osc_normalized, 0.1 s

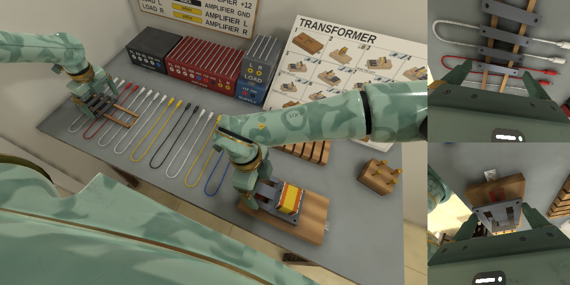R 327 -10 72, 0 -42 -91, 100 1 -1, 96. L 393 589 37, 0 0 -100, 100 -5 0, 110. Base. Head 25 60. Camera 128 29 575, 46 22 -86, 43 -90 0

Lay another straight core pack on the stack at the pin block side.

[0.000, -0.024, -0.008, -0.006, -0.002, 0.000, -0.55, 0.000, 0.000, -0.022, 0.000, 0.000, 0.000, -1.00, 0.000, 0.000, 0.000, 0.000, 0.000]
